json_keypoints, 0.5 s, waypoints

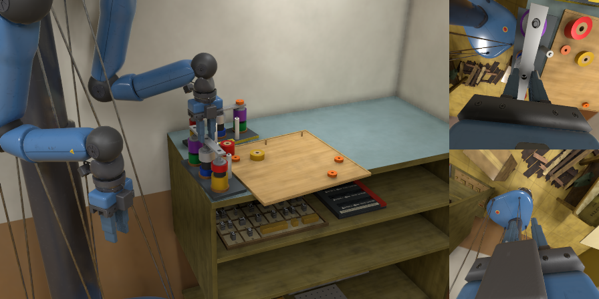R 239 -239 124, 0 0 -100, -15 -99 0, 30. L 269 244 148, 0 0 -100, 69 72 0, 24. Base. Camera 790 -1033 808, -30 84 -46, 94 33 -1
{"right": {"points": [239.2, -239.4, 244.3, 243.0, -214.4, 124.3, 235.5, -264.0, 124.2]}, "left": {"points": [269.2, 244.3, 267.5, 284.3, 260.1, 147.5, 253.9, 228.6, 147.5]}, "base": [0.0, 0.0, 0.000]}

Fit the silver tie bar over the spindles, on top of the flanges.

{"right": {"points": [239.9, -239.7, 244.3, 243.8, -214.8, 124.4, 236.2, -264.3, 124.3]}, "left": {"points": [269.1, 244.3, 247.5, 288.1, 264.1, 127.5, 250.1, 224.6, 127.5]}, "base": [-0.5, 0.7, 0.000]}
